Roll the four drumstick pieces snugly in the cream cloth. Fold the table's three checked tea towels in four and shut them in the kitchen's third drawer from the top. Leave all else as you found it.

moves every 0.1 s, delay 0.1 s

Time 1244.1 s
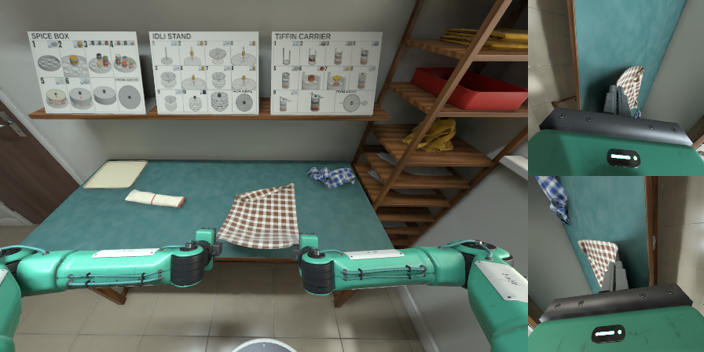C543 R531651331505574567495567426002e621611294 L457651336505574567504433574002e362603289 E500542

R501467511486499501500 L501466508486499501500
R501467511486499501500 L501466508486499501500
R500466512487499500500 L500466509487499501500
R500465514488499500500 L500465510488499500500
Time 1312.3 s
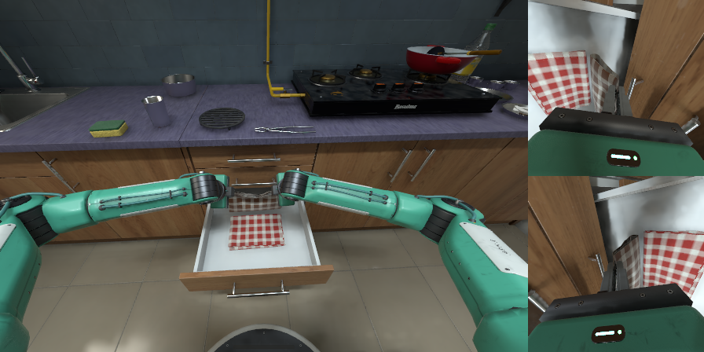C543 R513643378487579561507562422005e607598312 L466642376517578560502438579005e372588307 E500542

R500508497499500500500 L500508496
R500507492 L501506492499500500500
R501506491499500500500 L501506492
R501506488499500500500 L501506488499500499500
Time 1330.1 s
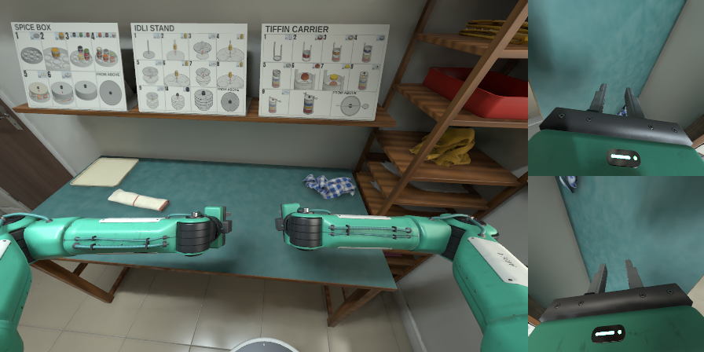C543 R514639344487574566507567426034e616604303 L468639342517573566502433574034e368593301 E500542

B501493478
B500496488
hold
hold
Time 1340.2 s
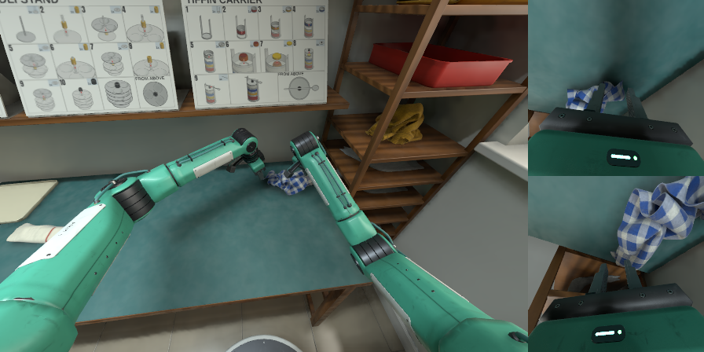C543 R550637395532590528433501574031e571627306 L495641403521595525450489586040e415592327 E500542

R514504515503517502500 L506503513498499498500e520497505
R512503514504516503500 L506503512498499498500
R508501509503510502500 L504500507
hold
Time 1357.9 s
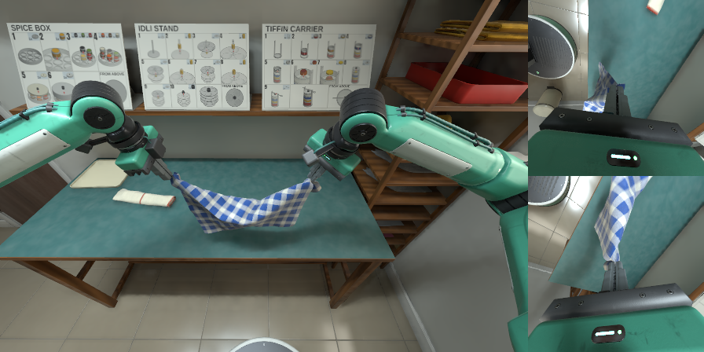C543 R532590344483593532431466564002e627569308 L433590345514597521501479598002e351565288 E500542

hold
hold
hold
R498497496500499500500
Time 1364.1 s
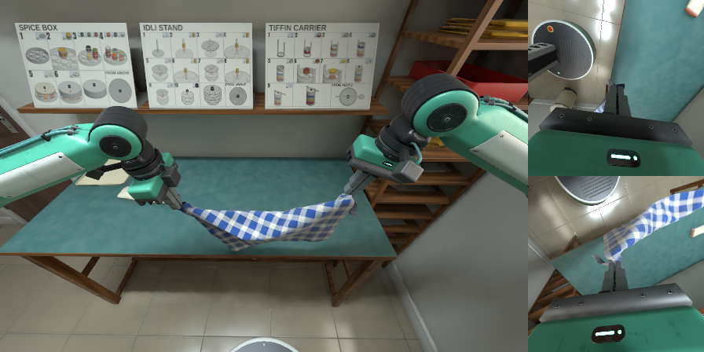C543 R549582321475596510405474517002e642567288 L444599324509599506501494600002e354568293 E500542

R503494499501492500500 L508526499500500502500
R503494500501492501500 L508526500501500502500
R503493499502492501500 L508527499e506509506
R503493498502493501500 L508527499501500502500
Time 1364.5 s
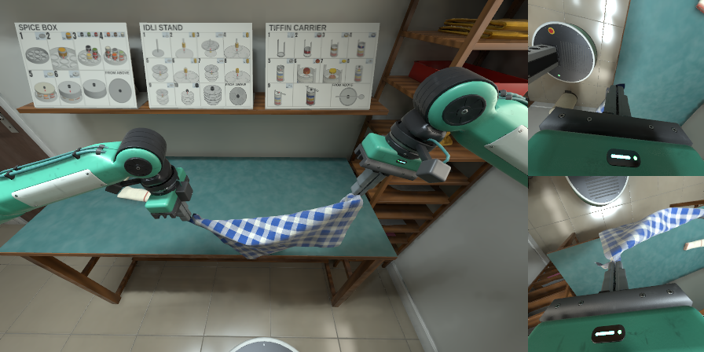C543 R550580321473596507404473505002e643567286 L448610324506600506502494600002e357572295 E500542

R503494498502493501500 L508526499501500502500
R503494498501492501500 L508526500501500502500
R503494499501492501500 L508527500501500502500
R503494499501492501500 L508526500
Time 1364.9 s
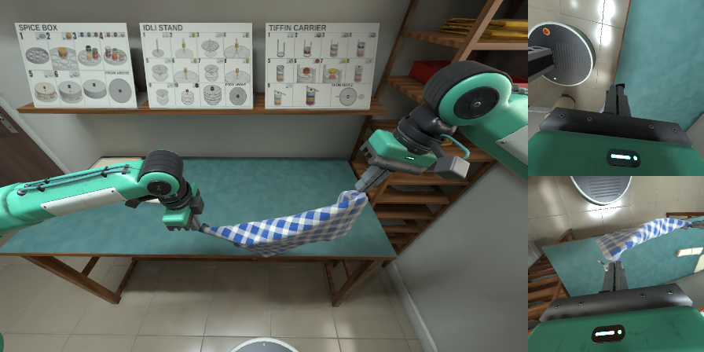C543 R552578320471596507404472493002e644567285 L451622324503600507502493600002e360578299 E500542

R503494498502493501500 L508526499501500502500
R502494498502493501500 L507524499
R501496498 L505516499501500501500
R500498498500498500500
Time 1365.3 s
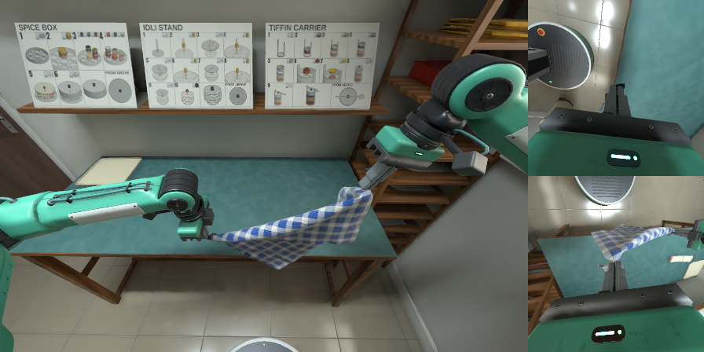C543 R553576320469595506406470483002e644567284 L454633324500600508502492600002e363583301 E500542

hold
hold
R500499499
hold
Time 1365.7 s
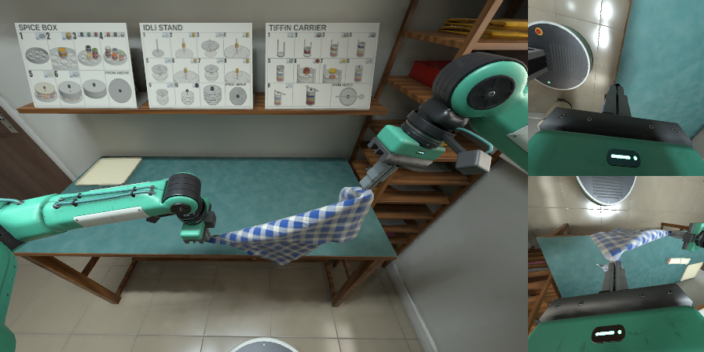C543 R553575320469595505406471482002e644567284 L455634324500600509502491600002e363583301 E500542

L499499499
L498499500
hold
hold
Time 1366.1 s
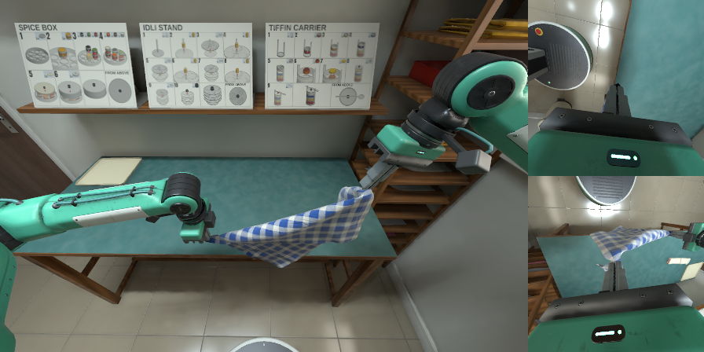C543 R553575320469595505406471482002e644567284 L454634324500600509502491600002e363583300 E500542

hold
hold
hold
hold
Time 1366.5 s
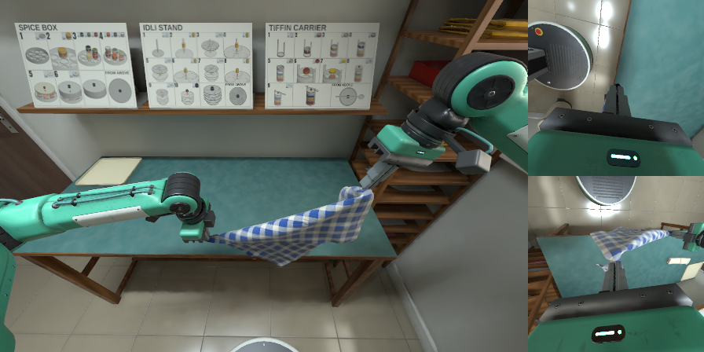C543 R553575320469595505406471482002e644567284 L454634324500600509502491600002e363583300 E500542

hold
hold
hold
hold
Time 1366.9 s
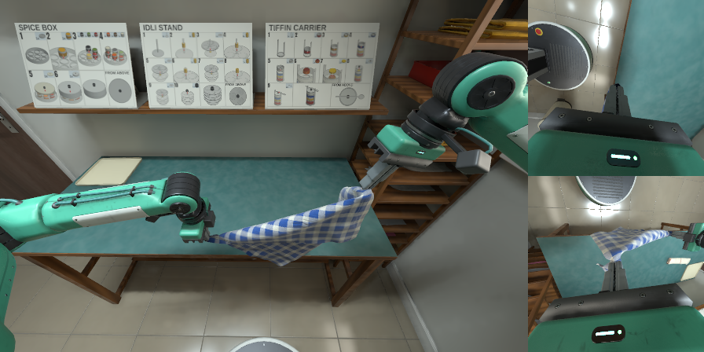C543 R553575320469595505406471482002e644567284 L454634324500600509502491600002e363583300 E500542

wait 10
R499504501502498499500 L500505500
R499510504503495498500 L500510502
R499513505504494497500 L501513503
R499511507504495497500 L501512505
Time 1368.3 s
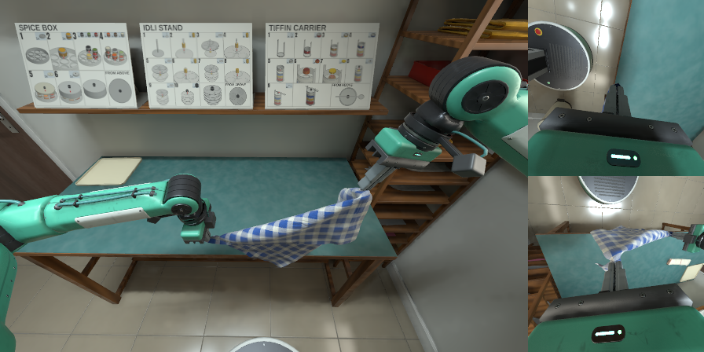C543 R553578322471595507406473478002e644569285 L454636325500600508502492600002e363585300 E500542

R499507514504494497500 L500508510501500500500
R500503523504493496500 L499503516502500500500
R500502528504493496500e489499515 L499501519502500500500
R500502529504493496500 L500501519502500500500
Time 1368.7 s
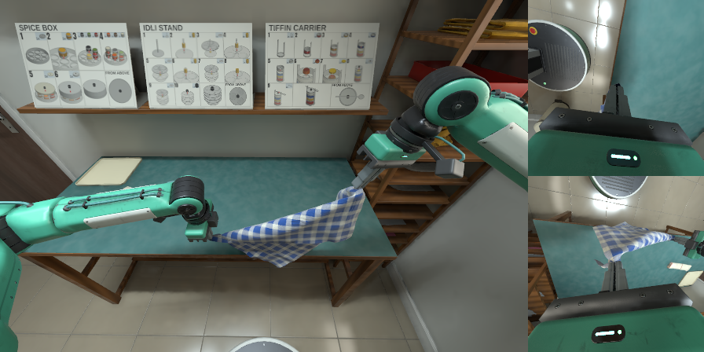C543 R553581329475596509408479468002e641569289 L454640330500600510502490600002e364586301 E500542

R500501528504493496500 L500501518502500500500
R500501527504493496500 L500501518502500500500
R500504527505492495500 L500503518503500500500e504497505
R500507527506492494500 L500506518504500500500e504499504
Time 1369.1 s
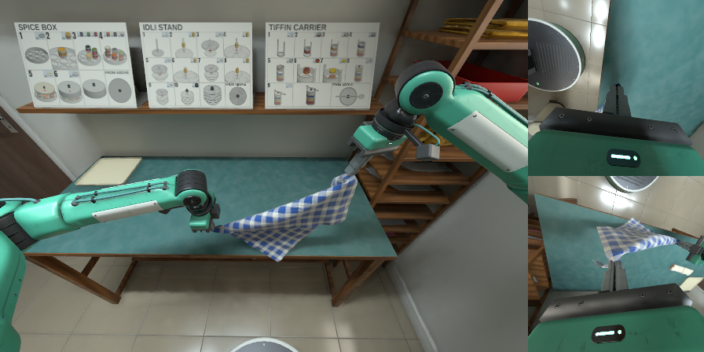C543 R553583342479597512411486457002e637570295 L455641338500599512502488599002e366585303 E500542

R500509527506493494500 L499508517504500500500
R500509526505493494500 L499508516503500500500
R500509521505493494500 L500508514504500500500
R500509516505494495500 L500509512504500500500
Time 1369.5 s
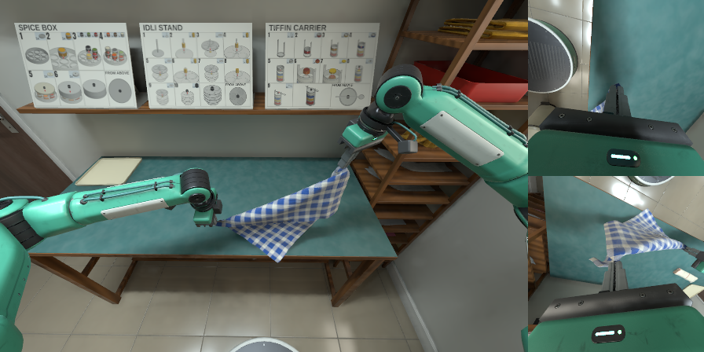C543 R553588354487598518416499446002e633571299 L455645347500598518502482598002e368587303 E500542

R500510513505494495500 L500510510504500500500
R500511513505494495500 L500510510504500500500
R500514514505493494500 L500514511505500500500
R500518515506492494500 L500518512505500500500
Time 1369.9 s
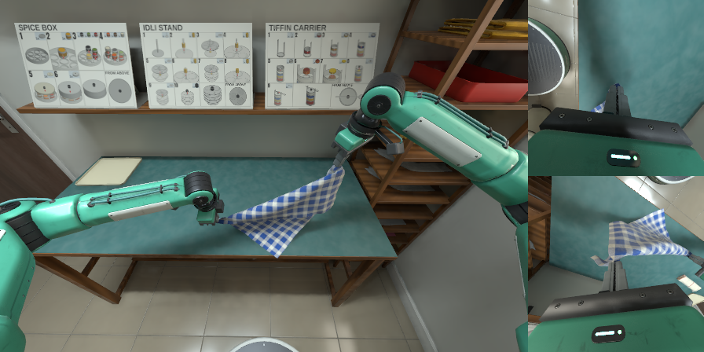C543 R553592360492597523421507440002e631572301 L455649351500597523502477597002e369589304 E500542

R500521516506492494500 L500519513506500500500
R500521516506492494500 L499519513506500500500
R500521516506492493500 L499519512506500500500
R500521516507492493500 L500518512506500500500
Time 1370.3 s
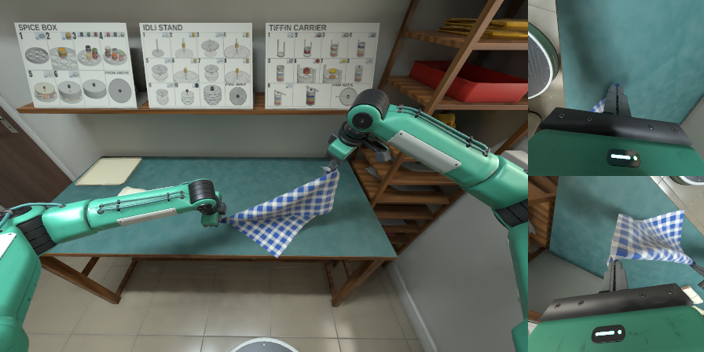C543 R553601367497595530430519432002e629575302 L455658356500595530502470595002e370593303 E500542

R500522519506493495500 L500515509505500500500
R500524523505493497500 L500511507505500500500
R500525525504493497500e494508504 L500509506505500500500
R500526525505494497500e493506505 L500509505504500500500
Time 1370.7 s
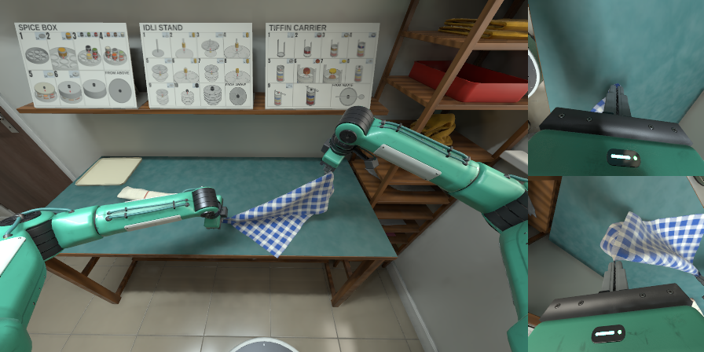C543 R554611376500593537439529426002e627579303 L455664361500593537502463593002e371597302 E500542

R500525526505494497500e492509505 L500509505504500500500
R500525526505494497500 L500509505505500500500
R500525525505493497500 L500509505505500500500
R500525524504493497500 L500508504504500500500
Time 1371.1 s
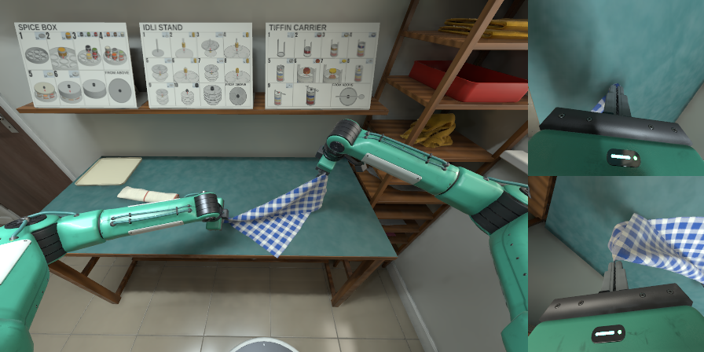C543 R554623387501591542447537423002e624583305 L455668363501590543502457590002e372599302 E500542

R500524523504494497500 L500505503504500500500
R500524520504495497500 L500501501504500500500
R500524519504495497500 L499500500504500500500
R500523519504495498500 L499500499504500500500
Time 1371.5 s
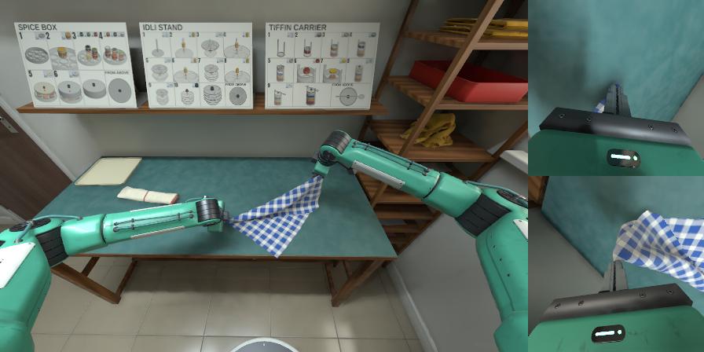C543 R554634397501588547456543421002e620587307 L455670365501588548501452588002e372601301 E500542

R500524519504495498500 L500500500504500500500
R500524518504495497500 L500499500503500500500
R500523519504495497500 L500499500503500500500
R500523518504495497500e488506506 L500499499504500500500
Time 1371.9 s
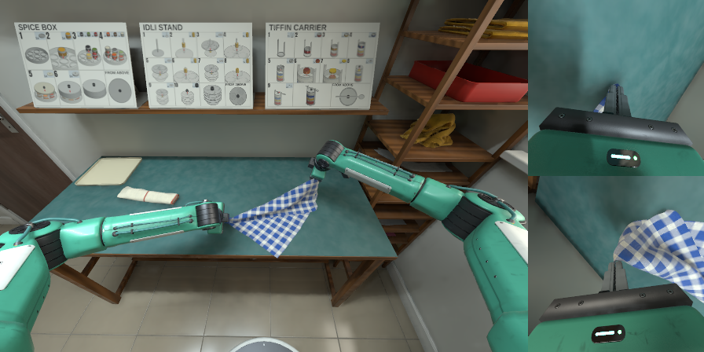C543 R554645405501586552464548420002e616592308 L455671365501585552501448585002e371602300 E500542

R500523515504495497500 L500499499504500500500
R500521513504496497500 L500499499503500500500
R500521511504496497500 L500500499503500500500e500499501
R500520511504496497500 L500500499503500500500
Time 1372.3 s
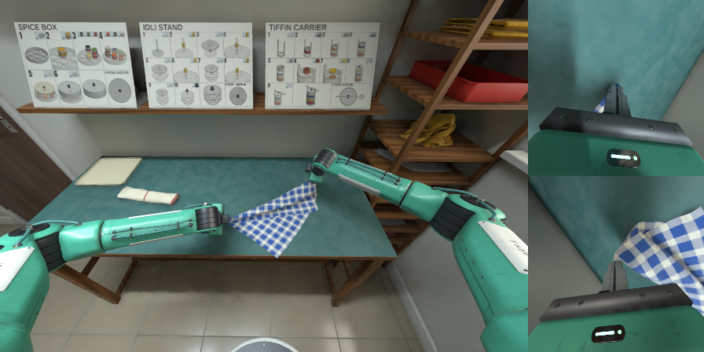C543 R554655412501583556471554421002e612595310 L455671365501583556501444583002e371602299 E500542

R500521510503496497500 L500499499503500500500
R501521510503496497500 L500499499503500500500
R500521510503496497500 L500499499503500500500
R500519510503497497500 L500499499503500500500
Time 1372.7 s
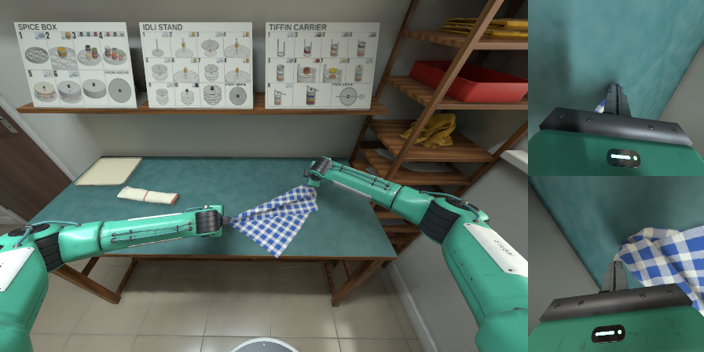C543 R554664417501580560478558422002e607599311 L455671365501580560501440580002e371603299 E500542

R500512506502498499500
hold
hold
hold
